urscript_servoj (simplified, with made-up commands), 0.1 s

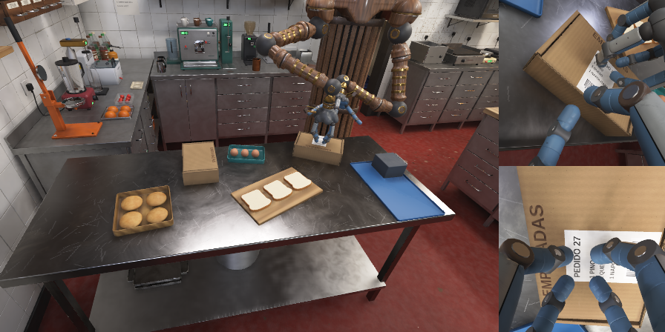R joints 45 86 -112 113 73 -71 -52, 615 -181 986, 7 -1 -100, -55 83 -5, 35, tips 0 -27 179, 28 -1 179, -1 28 179, -26 0 179. L joints 46 24 -123 132 147 96 62, 466 -102 1032, 82 -17 -55, 54 -11 84, 14, tips 0 17 179, 144 0 160, 0 -17 179, -146 0 157. Torso joints 475. Base. Camera 1935 -450 1723, -80 -7 -59, -12 99 4
right: servoj([0.7867, 1.5066, -1.9484, 1.9677, 1.2805, -1.2413, -0.9005])
right: rq_move(209)
right: set_thumb([0.000, -0.027, 0.179])
right: set_index([0.028, -0.001, 0.179])
right: set_middle([-0.001, 0.028, 0.179])
right: set_ring([-0.026, 0.000, 0.179])
left: servoj([0.8012, 0.4170, -2.1522, 2.3125, 2.5581, 1.6697, 1.0757])
left: rq_move(237)
left: set_thumb([0.000, 0.017, 0.179])
left: set_index([0.144, 0.000, 0.160])
left: set_middle([0.000, -0.017, 0.179])
left: set_ring([-0.146, 0.000, 0.157])
set_torso([0.475])
set_base([0.000, 0.000, 0.0000])

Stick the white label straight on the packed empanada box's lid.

right: servoj([0.8000, 1.5070, -1.9553, 2.0168, 1.3002, -1.2488, -0.8745])
right: rq_move(211)
right: set_index([0.027, 0.000, 0.179])
right: set_middle([0.000, 0.026, 0.179])
right: set_ring([-0.027, 0.001, 0.180])
left: servoj([0.8531, 0.4774, -2.1970, 2.4116, 2.5988, 1.7360, 1.0652])
left: rq_move(236)
left: set_index([0.147, 0.000, 0.157])
